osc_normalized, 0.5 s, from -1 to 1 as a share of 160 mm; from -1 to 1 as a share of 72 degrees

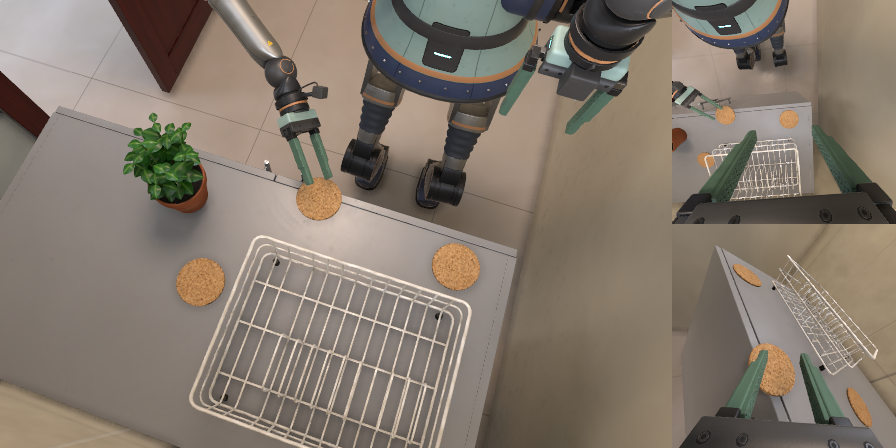R 417 -171 875, 72 60 -35, 67 -48 56, 46. L 383 145 1231, 0 0 -100, 0 100 0, 80. Camera 791 -10 1789, -30 -10 -95, -32 95 0

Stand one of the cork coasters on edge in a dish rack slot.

[-0.263, -0.095, -0.152, -0.309, -0.402, 0.118, -0.15, 0.000, 0.000, 0.000, 0.000, 0.000, 0.000, -1.00]
